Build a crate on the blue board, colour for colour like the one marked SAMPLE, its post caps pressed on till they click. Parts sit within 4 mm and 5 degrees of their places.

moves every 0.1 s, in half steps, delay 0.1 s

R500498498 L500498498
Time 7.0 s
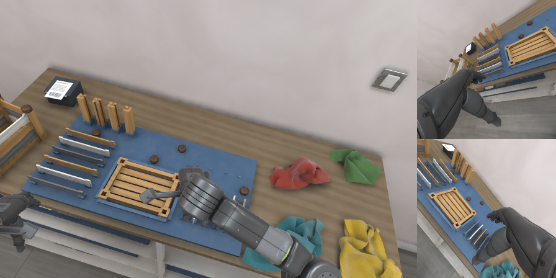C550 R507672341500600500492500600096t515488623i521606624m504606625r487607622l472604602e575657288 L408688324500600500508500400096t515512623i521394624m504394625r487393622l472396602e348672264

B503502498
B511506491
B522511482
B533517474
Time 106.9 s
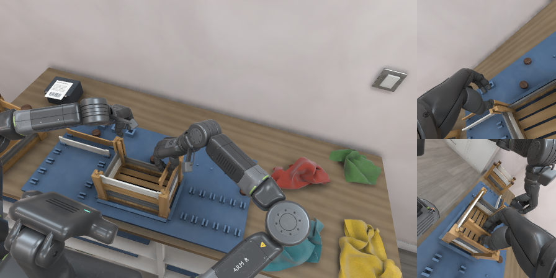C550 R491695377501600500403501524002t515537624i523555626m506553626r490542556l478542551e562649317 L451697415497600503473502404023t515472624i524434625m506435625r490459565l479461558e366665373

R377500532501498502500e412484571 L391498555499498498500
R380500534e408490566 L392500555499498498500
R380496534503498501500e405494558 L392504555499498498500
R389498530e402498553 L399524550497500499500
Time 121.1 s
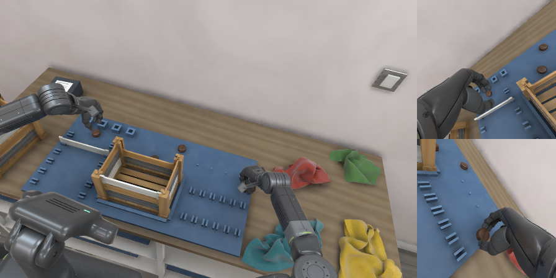C550 R566736388500600500475500597028t515524624i524567625m506567625r490540561l479539555e581670289 L424697421501600498472498404022t515472625i524435625m507435625r490459565l478461559e345670363

R492378497e493460498 L408564529
R477378492500496500500e492462497 L436590518503498501500
R457388484r500501498l500501499e492466497 L465606509
R430408475500492500500e493468492 L486604503
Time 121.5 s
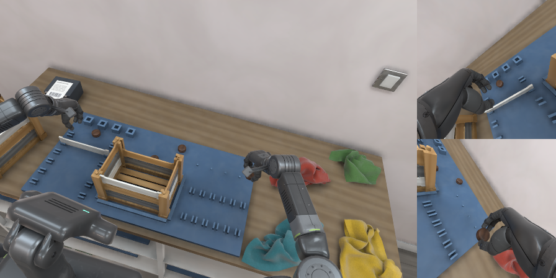C550 R564709388500600500474500596028t515524624i524567626m506567625r490541558l479539553e580663288 L402710428500600500474500403022t515472625i524435625m507435625r490460566l478461559e335676355

R408432467499490498500e493470492 L496588500
R392460460497490499500r499501499l500501499e493474494 L499566496
R385482459498490501500e495482498 L499542498
R382494456499488503500e494482500 L499520498
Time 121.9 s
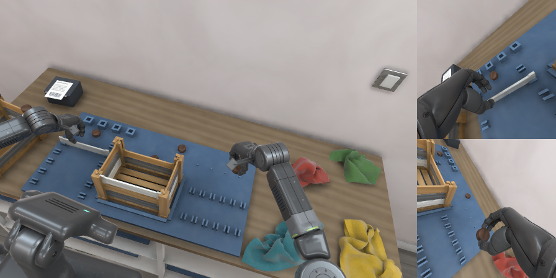C550 R546694382501600500468500595028t515524624i524567626m506567625r490542556l478541552e579657286 L400730428500600500474500403022t515472625i524435625m507435625r490460566l478461559e333682353

R384498455501488502500e490480508
R385498457500488500500e486472514 L501498497
R383498457500488500500e480466525
R383498457499488503500e477466530
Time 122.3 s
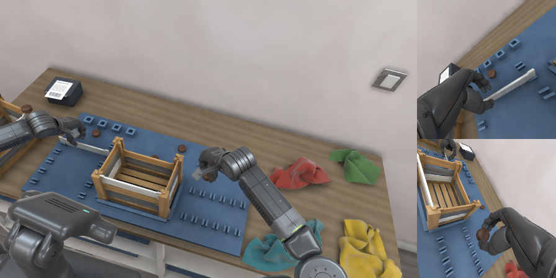C550 R521694373501600500460500592028t515524624i524567626m506567625r489542556l478541551e577652287 L400732428500600500474500403022t515472625i524435625m507435625r490460566l478461559e333683353

R385498457499488503500e473462534
R399504462500490500500e471462535
R417510468500490500500e470468533
R449520479e482484524
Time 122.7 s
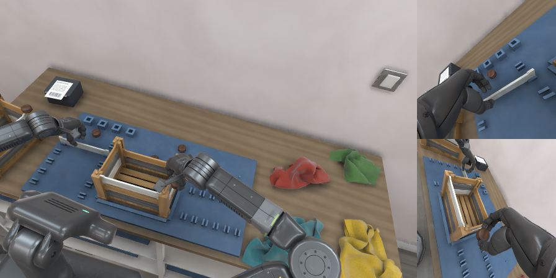C550 R498694364501600500453501588028t515524624i524567626m506567625r489542556l478541551e571644294 L400733428500600500474500403022t515472625i524435625m507435625r490460566l478461559e333683353

R479528489e493500516
R496518495e500504506
R501506497e501502502
hold
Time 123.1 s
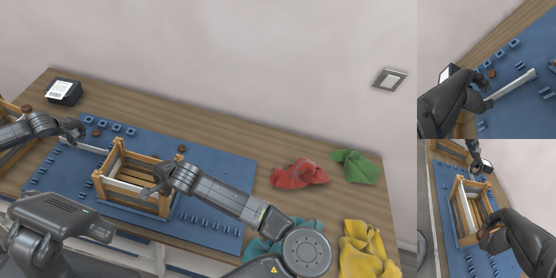C550 R490699362501600499450501587028t515524624i524567626m506567625r489542556l478541551e568642298 L400733429500600500474500403022t515472625i524435625m507435625r490460566l478461559e333683353

hold
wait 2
R504500499
L504496499
R503500497
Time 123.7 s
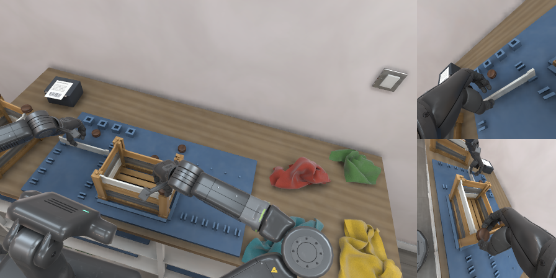C550 R490699362500600500450501587028t515524624i524567626m506567625r489542556l478541551e568642298 L400733428500600500474500403022t515472625i524435625m507435625r490460566l478461559e333683353

hold
hold
hold
R501500497499500503500 L501514497t500494500i500505500m500505500
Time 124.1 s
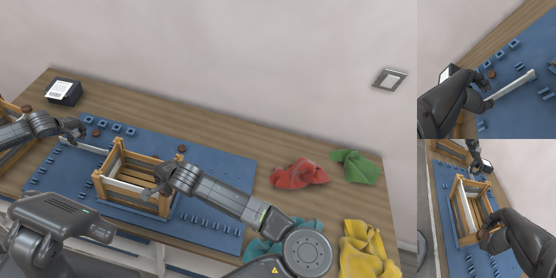C550 R491699362500600500450501587028t515524624i524567626m506567625r489542556l478541551e569642298 L400732429500600500474500403022t515472625i524435625m507435625r490460566l478461559e333683353

R501502497495498504500 L499528498
R501504497 L499534498t500494500i500506500m500505500
R499506498 L501526497t500494500i499506500m500505500
R499508496 L501516497t500495500i500506500m500505500
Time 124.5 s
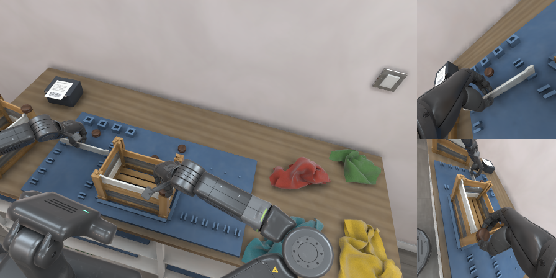C550 R491700362499600497450502586028t515524624i524567626m506567625r489542556l478541551e569643298 L400738429500600500474500403011t515466625i524440626m507440625r490460566l478461559e333685353

R500508496 Lt500494500i500506500m500505500
R501508497 Lt499494500i500506500m500505500
R501506497 Lt500497499i499502499m500501499
Lt500492497i499504498m499503498r500500499l501500499
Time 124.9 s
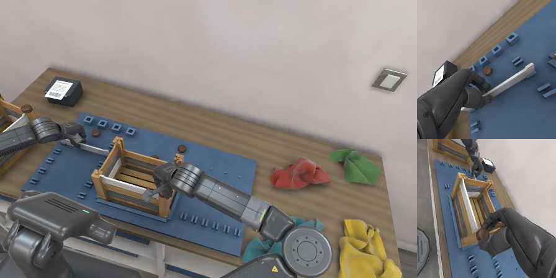C550 R491702361499600497449502586028t515524624i524567626m506567625r489542556l478541551e569644299 L400740429500600500474500403003t515463626i525445626m507444626r490460566l478461559e333685353

Lt501487495i498505497m499504497r500500497l501500497
Lt501487495i498506498m499505498
Lr500500497
Rt502516496i498491497m500494498r500501500 Lr500500497l501499498
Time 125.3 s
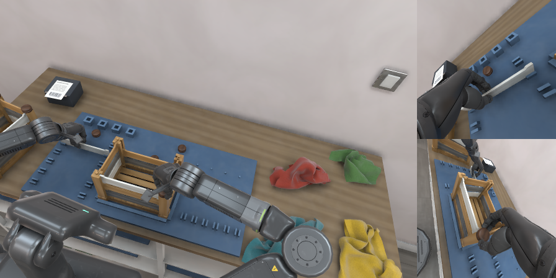C550 R490702361499600497449502586028t515524624i524567626m506567625r489542556l478541551e569644299 L400740429500600500474500403002t515461625i523444626m506444625r490460563l479461557e334685353

R501500497t503529490i498484495m500487496r500500501l501500501 Li499507497m500506497l501499498
R502502499t505542482i497478492m499481492 Lr500500497l500500498
R501504497t505542481 Lr500500497l500500498
R501508497t505542481i497477491m499480491r500501499l500500499
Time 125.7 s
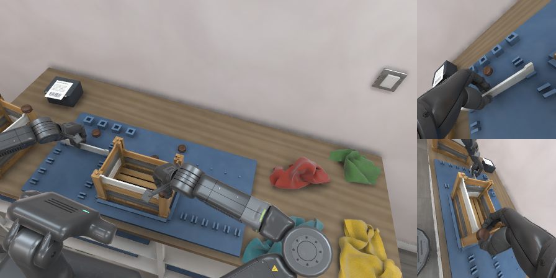C550 R491703362499600498449501586026t515525624i523566625m506566625r490542557l478541552e569644299 L400740429500600500474500403002t515461624i524445626m506445625r490460560l479460554e333685353

R501514497 Lr500499497l500499498
R503518497
R503522497
R501526497498500501500 Lt502488496r499499499l500499499
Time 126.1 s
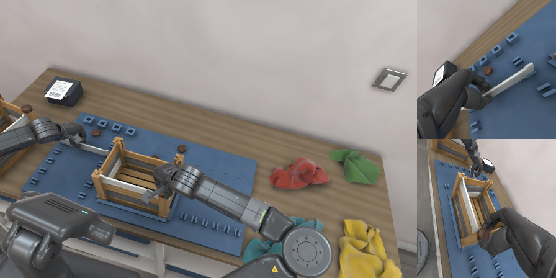C550 R490703362498600498450501586026t515525624i523566625m506566625r490543556l478541551e569644299 L400740428500600500474500403002t515461624i524445625m506445625r490459557l479459552e334685353

hold
R503524497i498478492
R503516497 Lr500499499
R503508497
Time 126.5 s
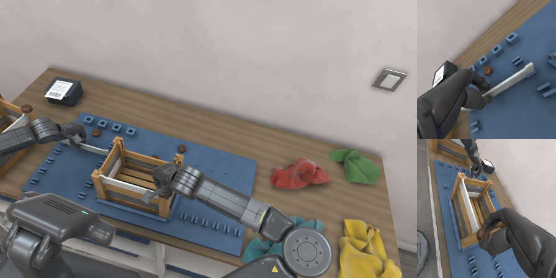C550 R490703362498600499450500586026t515525624i524566625m506566624r490543556l478541551e570645299 L400740428500600500474500403002t515461624i524445625m506445625r490458556l478458551e334685353

R503500497
R503494497
R501490497e496490495
R501486497
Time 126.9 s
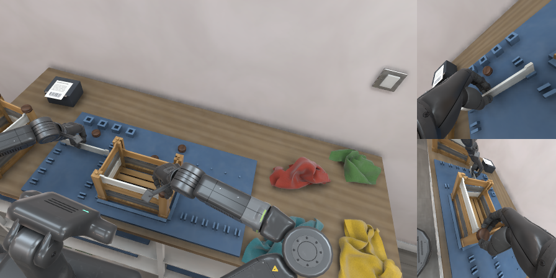C550 R491703362498600497450501586025t515525624i525565625m506566625r490543556l478541551e570645299 L400740429500600500474500403002t515461624i524445625m506445625r490458556l478458551e333686353

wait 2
R501496497
hold
R501498497
R501502497 L501496497
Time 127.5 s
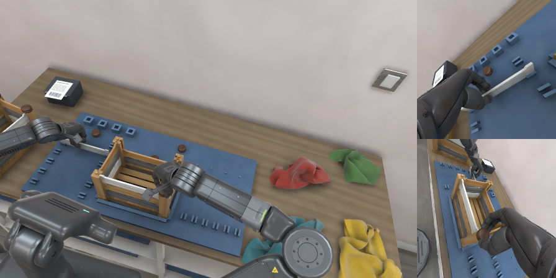C550 R491701361498600497450501586025t515525624i525565625m506566625r490543556l478541551e569643298 L400740429500600500474500403002t515461624i524445625m506445625r490458556l478458551e333686353

R501506497 L501494497
R501508497 L501488497
R501506497 L499482498
L499474498
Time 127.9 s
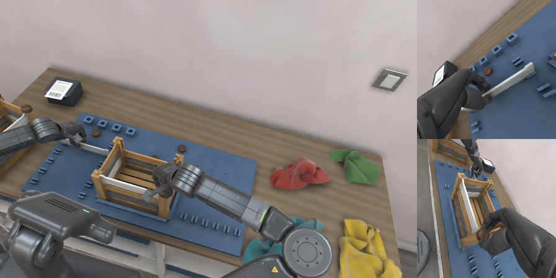C550 R491702362498600497450501586025t515525624i525565625m506566625r490543556l478541551e569644298 L400739429500600500474500403002t515461624i524445625m506445625r490458556l478458551e333685353

R501500497 L501468497
L501464497
L501466497
L502478499
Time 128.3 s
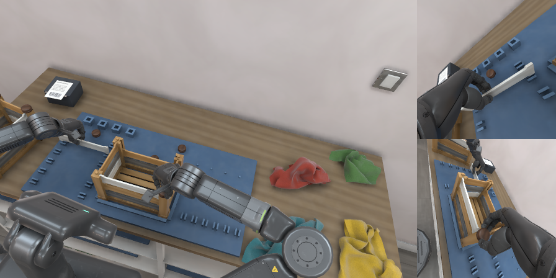C550 R491703361498600498450501586025t515525624i525565625m506566625r490543556l478541551e569644298 L400733428500600500474500403002t515461624i524445625m506445625r490458556l478458551e333684353

hold
hold
hold
Rt504532488i496484495m500484493 L501478497
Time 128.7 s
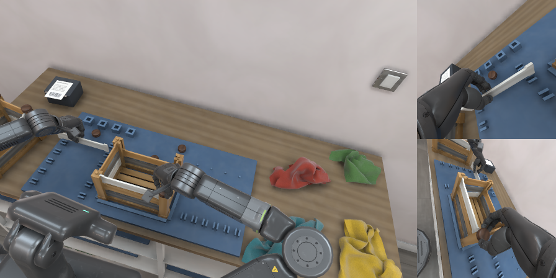C550 R491703362498600498450501586025t515525624i525565625m506566625r490543556l478541551e569644298 L400731429500600500474500403002t515461624i524445625m506445625r490458556l478458551e333683353

R501498497t501512497i499494498m500494498 L501456497
Rt500499500i501500500m500501500 L501432497
R501494497t500499500i501501500 L501414497e503472503
R503480497t500499500i500502500m500502500 L505396496502500499500e509462507
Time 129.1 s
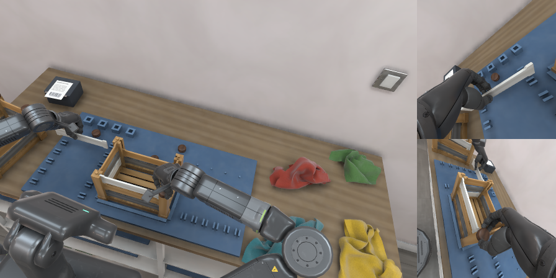C550 R491703362498600497450501586027t515524624i525566625m506566625r490543556l478541551e569644298 L400725429500600500474500403002t515461624i524445625m506445625r490458556l478458551e333681353

R507464497t500499500i499502500m500502500 L514390492
R529452497t500495500i500505500m500506500r500499501l500499501 L541398484502500499500
R554448496t500493500i499508500m500508500r500500503l501498503 L572418474
R587458496502500499500t500495500i499507500r500499504l501498505 L598448466
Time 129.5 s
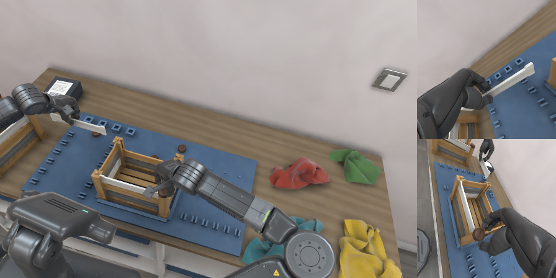C550 R493696361498600497450501586033t515521624i525569625m506570625r490543556l478541551e570643295 L403701427501600501475502403002t515461624i524445625m506445625r490458556l478458551e337674356

R606474496t500498500m501503500r500499503e537544436 L610476464501500502500e558472544
R614484496502500499500r500497504e533548436 L614490462e565474541
R614484496r500498504l500500502e527546442 L611496461e570478542
R614482495501500497500 L611498459e578478541
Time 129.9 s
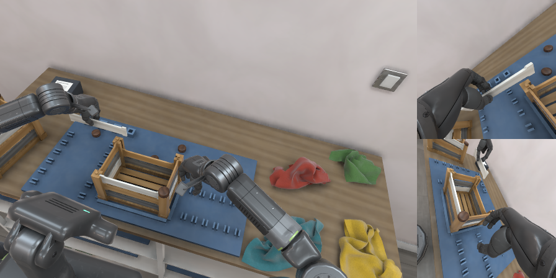C550 R514690361498600499450500586044t515517624i524576625m506576625r490541561l479539556e578652283 L426695420500600502474502403002t515461624i524445625m506445625r490458556l478458551e349668365

R610482496r500500502l500500502 L613500459
R595486497501500497500r500500502 L611498461
R580488497l501500502 L608498464
R557490497 L595500468
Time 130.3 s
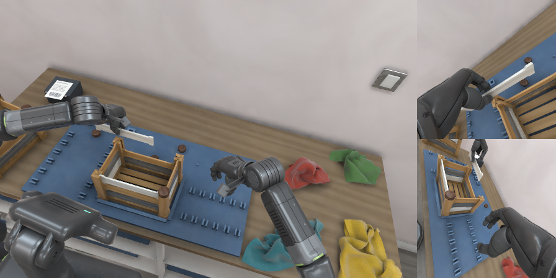C550 R535687361499600500450500586044t515517624i524576625m507576625r490540564l478539558e582661273 L447695413500600502475502403002t515461624i524445625m506445625r490458556l478458551e367664373

R536490499 L576502470e569484512
R516494498 L546512480e543494507
L520518490
Rr500500501 L503516497
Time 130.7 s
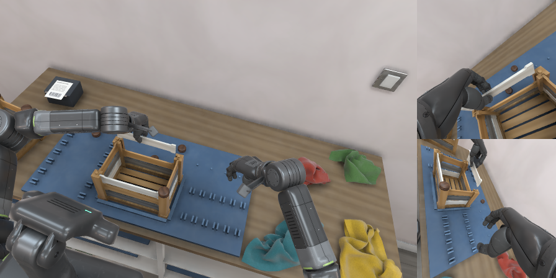C550 R547686360499600500450500586044t515517624i524576625m507576625r490540566l479539559e582663271 L467696406500600502474502403002t515461624i524445625m506445625r490458556l478458551e382661377

hold
hold
L499498498
hold
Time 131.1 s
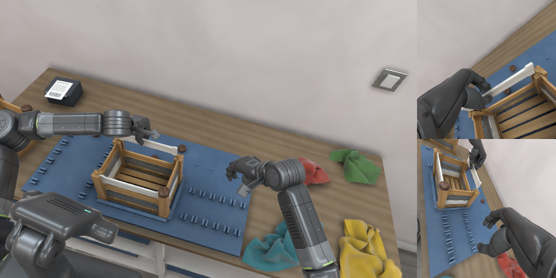C550 R546686361500600500450500586044t515517624i524576625m507576625r490540566l479539559e582664271 L468698406500600502475502403002t515461624i524445625m506445625r490458556l478458551e382662377

hold
R496496500 L496498500
R494496500
L496498500
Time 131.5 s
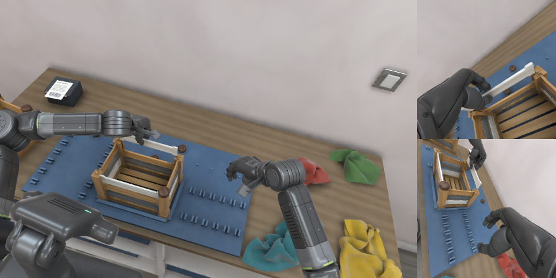C550 R546686361500600500450500586044t515517624i524576625m507576625r490540566l479539559e582663271 L468698406500600502474502403002t515461624i524445625m506445625r490458556l478458551e383663377

hold
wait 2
L497502497
L495506498501500497500
L495510498
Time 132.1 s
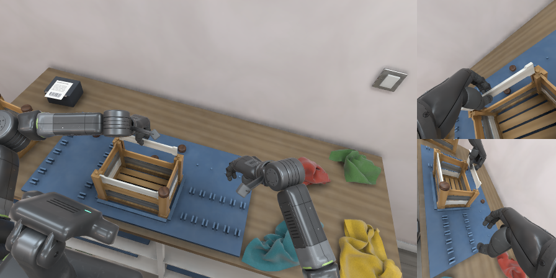C550 R546686361500600500450500586044t515517624i524576625m507576625r490540566l479539559e582663272 L468698406500600502474502403002t515461624i524445625m506445625r490458556l478458551e382663377

L497510499
L497510499
L497510499
L497506499
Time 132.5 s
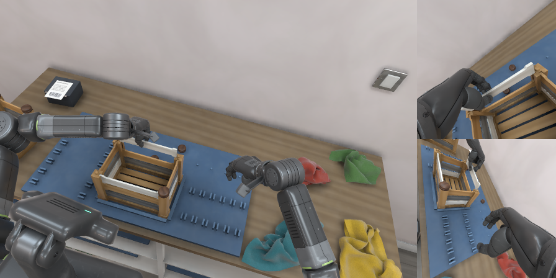C550 R546686361500600500450500586044t515517624i524576625m507576625r490540566l479539559e582663272 L468701406501600502474503403002t515461624i524445625m506445625r490458556l478458551e381664377

hold
hold
L497518499
L497538499
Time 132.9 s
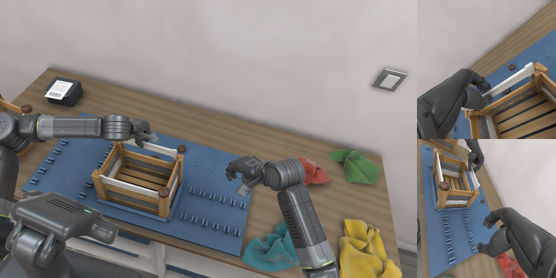C550 R546686361500600500450500586044t515517624i524576625m507576625r490540566l479539559e582663272 L468702406501600502474503403002t515461624i524445625m506445625r490458556l478458551e381665377

L497546499
L499538496500500500500
L497522497
L497506499
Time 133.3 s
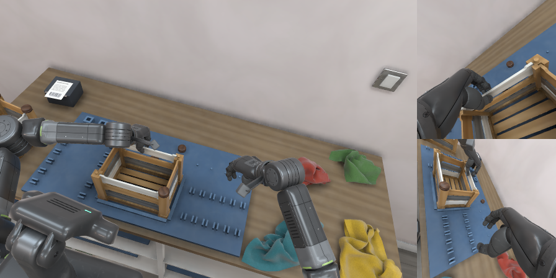C550 R546686361500600500450500586044t515517624i524576625m507576625r490540566l479539559e582663272 L468710406501600502474502403002t515461624i524445625m506445625r490458556l478458551e381670378

hold
hold
Lt501491497i499505498m500504498
L497496499t500497499i500502499m500501499
Lt500501500i500499500m500499500
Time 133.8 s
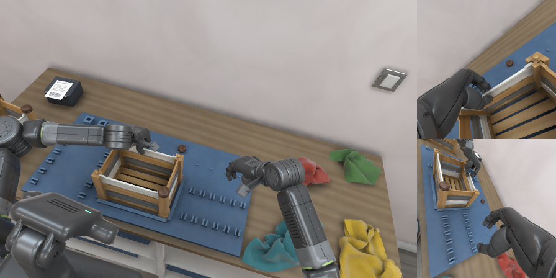C550 R546686361500600500450500586044t515517624i524576625m507576625r490540566l479539559e582663272 L468712406501600502475502403002t515461624i524445625m507445625r490458556l478458551e381670378

L497492499t500501500i500499500m500499500
L497478499t500502500i500498500m500498500e503482497
L497456499t500502500i500497500m500497500
R497498497 L497430499t500506500i500494500m500494500r500501501l500501501
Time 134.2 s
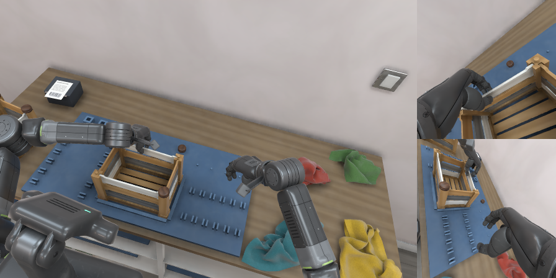C550 R546685361500600500450500586044t515517624i524576625m507576625r490540566l479539559e582663272 L468709406501600502475502403006t515464625i524443625m507443625r490458556l478458551e381669378

L491418504500506500500t500510500i500490500m500490500r500503503l500502504
L459432527501526502500t500514500i500486500m500486500r500502506l500501503
L422460554500548506500t500517500i500484500m500483500l501502503
L402484568500560506500t500514500i500487500r500500503l501501504
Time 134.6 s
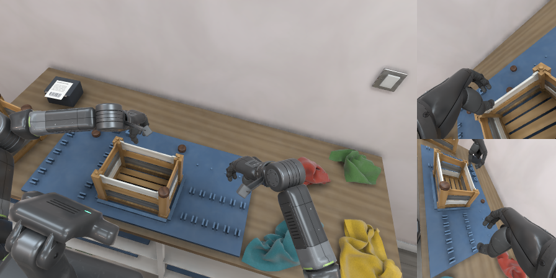C550 R547686360499600500450500586044t515517624i524576625m507576625r490540566l479539559e582663271 L462695410500600502462502407031t515476625i524430625m507430625r490460560l478460554e378663376

L399494571502564506500r500500502e416532477
L399500571504566505500r500500502l500499503e431530477
L400498569506566504500r500500502l500500502e453528484
L400498569508566505500r500500502e473526491
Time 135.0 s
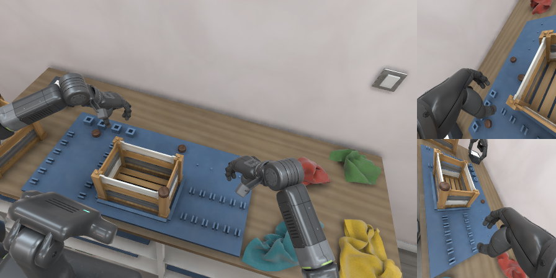C550 R546686361500600500450500586044t515517624i524576625m507576625r490540566l479539559e582663272 L441694426497600504424501435052t515487625i524420625m507420625r490460564l479461558e360669372

L400504569508566505500r500500502e494520500
L402520568508564503500
L409542563508560503500
L424568553505548502500
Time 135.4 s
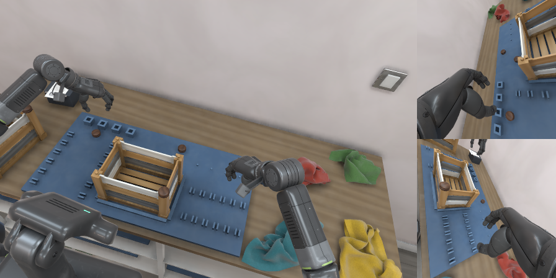C550 R546686361500600500450500586044t515517624i524576625m507576625r490540566l479539559e582663272 L421697441498599511403501476052t515487625i524420625m507420625r490460566l478461559e358674371

L444592537505536502500
L467608519505522502500
L484614508503510501500e500550500
L493604503e497542497
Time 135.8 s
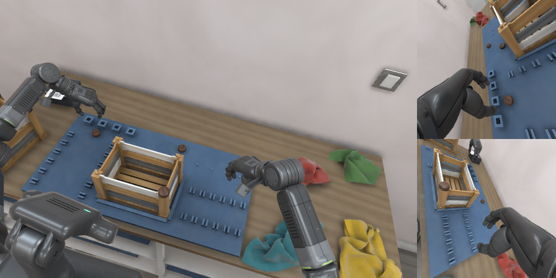C550 R546686361500600500450500586044t515517624i524576625m507576625r490540566l479539559e582663272 L411717448500599514400500499052t515487625i524420625m507420625r490460566l478461559e362683374

L497588499
L499566498
L499544498
L499518498
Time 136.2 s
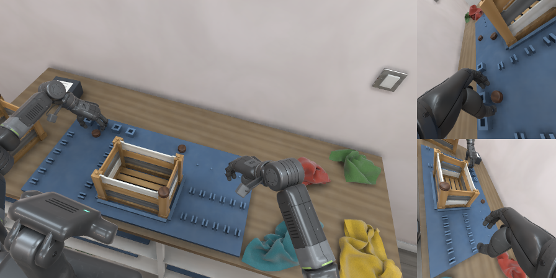C550 R546686361500600500450500586044t515517624i524576625m507576625r490540566l479539559e582663271 L410735448500599513400500499052t515487625i524420625m507420625r490460566l478461559e361691373

L499504498
hold
L499498498500502500500
hold
hold
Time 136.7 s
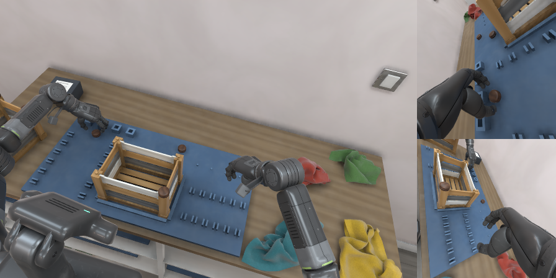C550 R546686361500600500450500586044t515517624i524576625m507576625r490540566l479539559e582663271 L410737448500599514400500500052t515487625i524420625m507420625r490460566l478461559e361692373

hold
hold
L501496497
hold
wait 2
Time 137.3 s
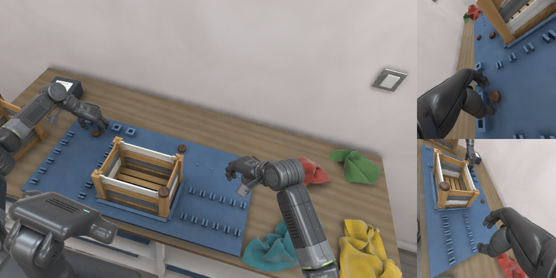C550 R546686361500600500450500586044t515517624i524576625m507576625r490540566l479539559e582663271 L410737448500599514400500500052t515487625i524420625m507420625r490460566l478461559e361692373

R489500515502502499500t500497500i500504500m500504500 L497512499t500495500i500505500m500505500
R477502535502504499500 L497526499
R465504559500506500500t500497500e487464550 L497530499t500495500i500505500m500505500
R454506576500508500500e479454568 L497520499t500495500i500505500m500505500
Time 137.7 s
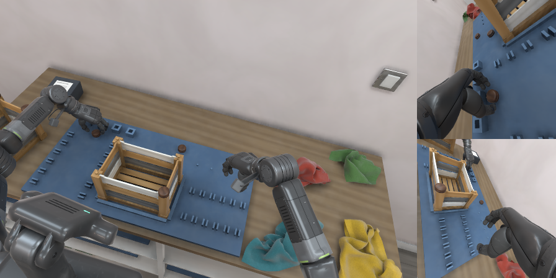C550 R543686366500600500451500587050t515514624i524579625m507579625r490540566l479539559e582661274 L410740448500599514400500500044t515483625i524424625m507424625r490460566l478461559e362694373

R445506590500510500500e470452584 L499510498t500495500i500505500m500505500
R438508601500510500500e460454597 Lt500495500i500505500m500505500
R438510606502512499500 Lt500495500i500505500m500505500
R437510604502512499500 Lt500495500i500505500m500505500
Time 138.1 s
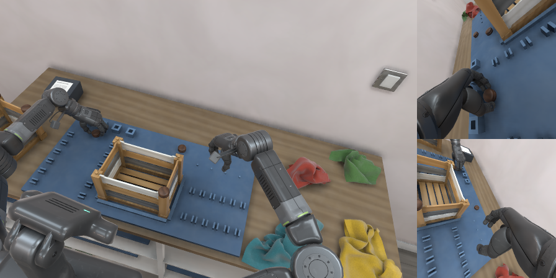C550 R533688383500600499456501590051t515514624i524580625m507580625r490540566l479539559e575651292 L410743448500599513400500500034t515478625i524429625m507430625r490460566l478461559e362695372

R437508604502512499500 Lt500499500i500506500m499500500
R438508606503510501500e431484600 Lt500495498i499502499m500501499
R438510606503510501500e424490596 Lt501490498i499503499m500503499r500499498l501499498
R437516604502512499500e417502596 Lt501485496i499504498m500505498r500500497
